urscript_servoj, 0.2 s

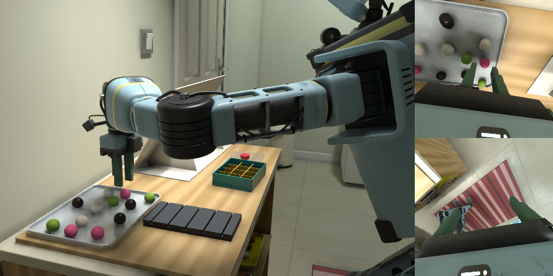R joints 148 83 -102 112 -81 105 -150, 402 -459 215, -1 -1 -100, 0 -100 1, 110. L joints 103 61 -74 85 82 -92 38, 543 437 70, -1 0 -100, 26 -97 0, 33. Torso joints 385. Base. Camera -160 991 423, 60 -75 -27, -78 -63 2
servoj([2.5788, 1.4547, -1.7865, 1.9577, -1.4068, 1.8251, -2.6246]) # right
rq_move(0) # right
servoj([1.7928, 1.0620, -1.2859, 1.4827, 1.4374, -1.6092, 0.6602]) # left
rq_move(179) # left
set_torso([0.385])
set_base([0.000, 0.000, 0.0000])

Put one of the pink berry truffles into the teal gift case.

servoj([1.7894, 1.0632, -1.2865, 1.4872, 1.4340, -1.6043, 0.6634]) # left
set_base([0.000, 0.000, 0.0001])
